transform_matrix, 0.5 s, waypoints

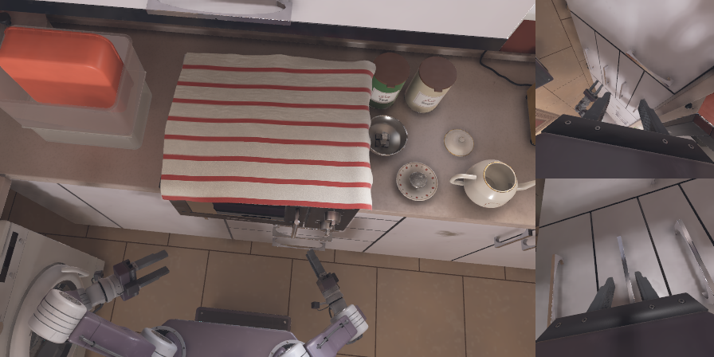R 441 -238 447, 84 54 -4, 4 0 100, 45. L 316 229 776, 55 -72 -42, 58 -3 82, 60. Camera 158 -109 2122, 32 4 -95, 10 -99 0
right matrix: -0.541 0.044 0.840 0.441 0.841 0.001 0.541 -0.238 0.022 0.999 -0.037 0.447; gripper: 0.045
left matrix: 0.600 0.578 0.553 0.316 0.693 -0.030 -0.720 0.229 -0.399 0.816 -0.418 0.776; gripper: 0.060

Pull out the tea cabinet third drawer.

right matrix: -0.540 0.045 0.841 0.453 0.841 0.002 0.540 -0.241 0.022 0.999 -0.039 0.447
left matrix: 0.601 0.577 0.553 0.316 0.692 -0.030 -0.721 0.229 -0.400 0.816 -0.418 0.776
